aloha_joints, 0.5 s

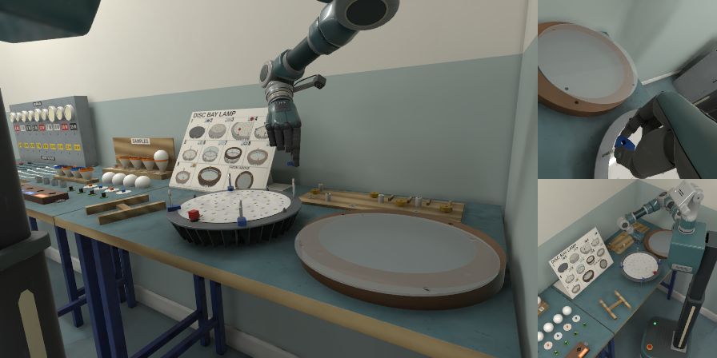R joints 59 63 -83 102 87 -107 -147, 354 -324 142, 1 -8 -100, -98 -19 1, 3, tips 15 34 124, 16 60 125, 7 45 63, -10 43 56, -22 41 51. Torso joints 823. Base. Camera -351 -407 249, 96 20 -21, 19 -98 -5
[1.029, 1.093, -1.450, 1.784, 1.512, -1.875, -2.573, 0.04, 0.015, 0.034, 0.124, 0.016, 0.060, 0.125, 0.007, 0.045, 0.063, -0.010, 0.043, 0.056, -0.022, 0.041, 0.051, 0.823, 0.000, 0.000, 0.000]

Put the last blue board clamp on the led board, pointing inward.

[1.002, 1.079, -1.485, 1.820, 1.417, -1.861, -2.654, 0.00, 0.016, 0.046, 0.120, 0.017, 0.050, 0.122, 0.007, 0.045, 0.063, -0.010, 0.043, 0.056, -0.021, 0.041, 0.052, 0.823, 0.000, 0.000, 0.000]
